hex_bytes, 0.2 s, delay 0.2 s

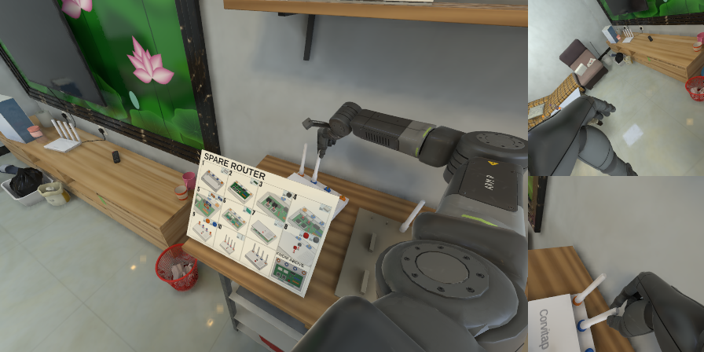R 217 461 663, 0 100 3, 0 -3 100, 0, tips 13 35 125, 16 56 126, 6 45 70, -10 41 61, -22 41 55. L -510 214 -121, 0 100 0, 76 0 -65, 96, tips 15 12 123, 21 -106 124, 4 -106 125, -13 -107 122, -28 -104 102. Base. Head -39 40. Camera 640, 1 66 75, 100 -1 0

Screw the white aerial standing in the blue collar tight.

800800800800800800EE97A981880284B7F27FE800800800800800800800800800800800800800800800000800800800800800800800800800800800800800800800800800800800800
